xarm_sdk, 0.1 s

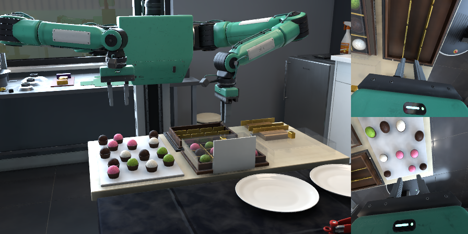R 504 -194 922, 0 0 -100, 0 -100 0, 39. L 501 191 831, 1 0 -100, -100 -5 -1, 24. Base. Camera 1707 -236 1205, -94 19 -28, 20 98 -2
right.set_servo_cartesian([503.8, -193.5, 922.0, 179.8, 0.2, 0.0])
right.set_gripper_position(304)
left.set_servo_cartesian([500.7, 191.1, 831.5, -179.7, -0.2, -86.9])
left.set_gripper_position(188)
base.move(0.0, 0.0, 0.0)

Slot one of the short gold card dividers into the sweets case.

right.set_servo_cartesian([503.9, -193.5, 921.9, 179.8, 0.2, 0.0])
left.set_servo_cartesian([481.6, 234.2, 831.7, -179.8, -0.1, -86.9])
base.move(-0.1, 0.0, 0.0)
